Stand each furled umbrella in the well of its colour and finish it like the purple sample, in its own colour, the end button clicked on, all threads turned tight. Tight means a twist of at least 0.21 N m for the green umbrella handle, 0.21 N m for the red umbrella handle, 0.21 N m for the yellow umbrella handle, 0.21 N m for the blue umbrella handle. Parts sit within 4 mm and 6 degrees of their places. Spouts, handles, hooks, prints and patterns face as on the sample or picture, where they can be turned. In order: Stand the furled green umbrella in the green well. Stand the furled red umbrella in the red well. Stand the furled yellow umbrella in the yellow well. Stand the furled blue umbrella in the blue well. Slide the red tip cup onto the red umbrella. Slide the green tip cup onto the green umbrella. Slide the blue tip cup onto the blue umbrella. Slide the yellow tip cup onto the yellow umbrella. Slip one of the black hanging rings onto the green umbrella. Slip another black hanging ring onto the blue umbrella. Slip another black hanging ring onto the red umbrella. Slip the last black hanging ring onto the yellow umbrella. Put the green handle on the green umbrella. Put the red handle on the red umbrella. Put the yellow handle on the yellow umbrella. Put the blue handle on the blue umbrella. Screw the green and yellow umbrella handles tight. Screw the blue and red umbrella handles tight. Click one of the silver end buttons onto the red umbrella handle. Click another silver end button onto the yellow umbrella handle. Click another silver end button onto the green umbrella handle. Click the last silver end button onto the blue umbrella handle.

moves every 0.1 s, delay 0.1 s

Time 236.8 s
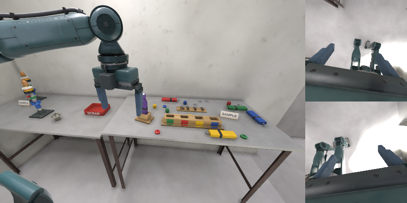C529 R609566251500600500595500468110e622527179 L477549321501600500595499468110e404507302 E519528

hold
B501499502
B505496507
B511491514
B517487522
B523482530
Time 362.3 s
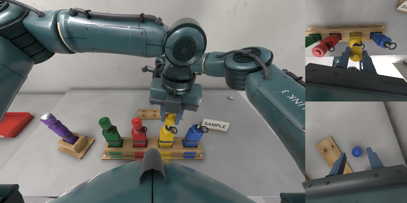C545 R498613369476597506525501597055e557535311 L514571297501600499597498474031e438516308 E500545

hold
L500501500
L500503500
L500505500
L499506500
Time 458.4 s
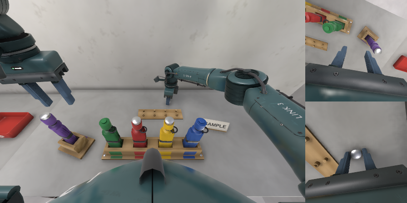C545 R523626370500600500525500597028e563549311 L437556303501600500402501479048e374528270 E500545

L488499506500447500500
L489499506500447500500
L489500506500447500500e497497492
R500499500 L489501506499446501500
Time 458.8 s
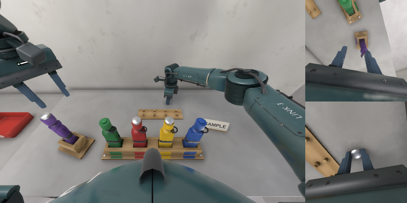C545 R523626370500600500525500597026e564549311 L432555306502600501443502418048e372529267 E500545

R500493500 L489500506500446500500
R500485499500499500500 L489500506500447500500
R496470495500497500500 L488499506500446500500
R490458489500494500500e510471501 L488500506500447501500
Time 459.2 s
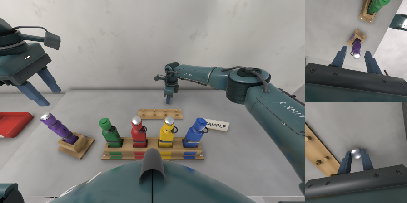C545 R523623370500600501525500597026e565547311 L427555308501600501516500401048e371528264 E500545

R481450479500491500500 L488500506500447501500
R474450468499489500500 L489500506500447500500
R468453461499487500500 L488500506500446500500e498498494
R464457458499486500500 L487500506500446500500e498498494
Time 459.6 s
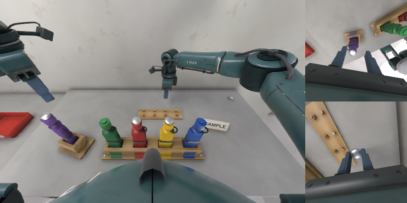C545 R516605362500600501513499599026e569534310 L422555311501600501579500439048e371529263 E500545

R462462455499485500500 L487500507500446500500e498499495
R461465454499484500500 L487500507500446500500e499500497
R460468453500484500500 L486500507500448500500e499499496
R460470453500485500500 L486500507500451500500
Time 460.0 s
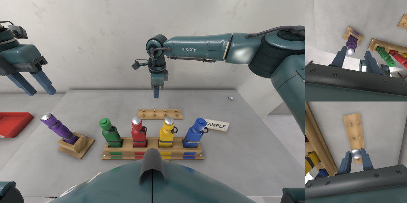C545 R499587342500600500489500599026e566522309 L416555314501600500598499522048e370528260 E500545

R459472452499485500500 L487500507500457500500
R458474451499484500500 L488500506500465501500
R457476450499485500500 L492500504500476501500
R458477449500486500500 L495500502500486500500
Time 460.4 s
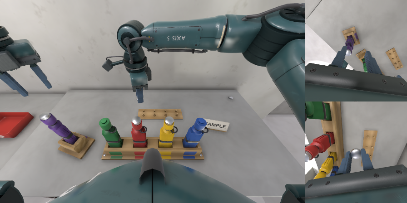C545 R484576324500600500470500595026e558516308 L412555317501600500574499568048e370528260 E500545

R459481451500488501500 L498500501500494500500
R460485452500489501500
R469492464499493500500 L500500500
R479498476499496500500
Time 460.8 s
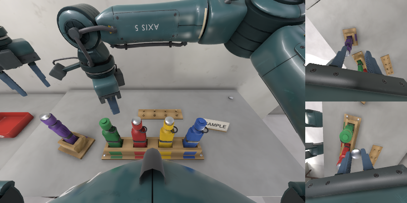C545 R467568304499600500454500589026e543511304 L410555317501600500564499577048e370528260 E500545

R490503490500498500500
R497505497
hold
hold
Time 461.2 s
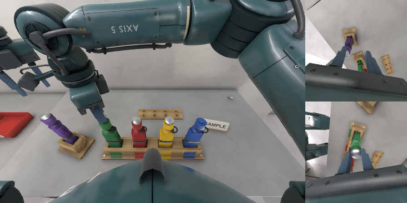C545 R461568297500600500450500587026e537510303 L410555317501600500564499577048e370528260 E500545

hold
hold
R501502500
R501504500
R500506500
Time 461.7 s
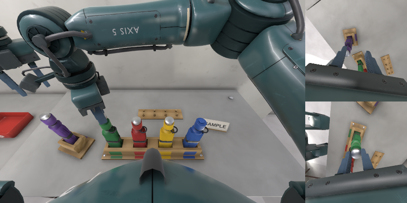C545 R462569297500600500450500587026e537511303 L410555317501600500564499576048e370528260 E500545

R500506500
R500506500
R500505500
R500504500
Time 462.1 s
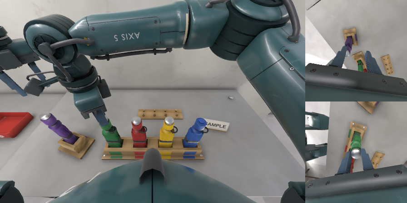C545 R462572297500600500450500587026e537512303 L410555317501600500564499576048e370528259 E500545

R500503500
R500503500
hold
hold
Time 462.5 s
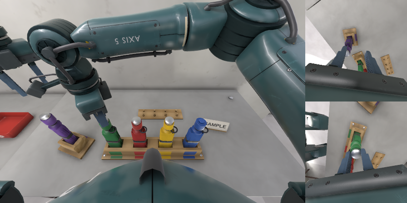C545 R462573297500600500450500587026e537512304 L410555317501600500564499576048e370528260 E500545

R500504500
R500508500
R500510500
R500512500
R500514500
R500515500
